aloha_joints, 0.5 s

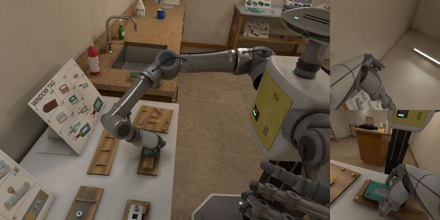R joints 86 20 -107 57 -54 100 63, 527 -70 38, -5 -45 -89, -99 13 -1, 33, tips 14 17 125, 17 86 127, 7 47 75, -11 44 67. L joints 1 41 79 140 -97 69 -105, 341 428 491, 80 -60 4, -55 -75 -37, 104, tips 9 10 133, 25 -112 135, 7 -113 135, -11 -113 131. Torso joints 736. Base. Camera 508 642 765, -3 -80 -59, -100 -1 6
[0.010, 0.709, 1.384, 2.447, -1.696, 1.206, -1.837, 1.00, 0.009, 0.010, 0.133, 0.025, -0.112, 0.135, 0.007, -0.113, 0.135, -0.011, -0.113, 0.131, 1.507, 0.345, -1.872, 1.001, -0.941, 1.741, 1.103, 0.32, 0.014, 0.017, 0.125, 0.017, 0.086, 0.127, 0.007, 0.047, 0.075, -0.011, 0.044, 0.067, 0.736, 0.000, 0.000, 0.000]

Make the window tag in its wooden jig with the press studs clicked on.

[0.010, 0.711, 1.386, 2.449, -1.696, 1.206, -1.834, 1.00, 0.009, 0.010, 0.133, 0.025, -0.112, 0.135, 0.007, -0.113, 0.135, -0.011, -0.113, 0.131, 1.548, 0.487, -1.866, 1.183, -0.987, 1.744, 1.062, 0.16, 0.016, 0.028, 0.122, 0.018, 0.072, 0.123, 0.007, 0.047, 0.081, -0.011, 0.043, 0.072, 0.736, 0.000, 0.000, 0.000]
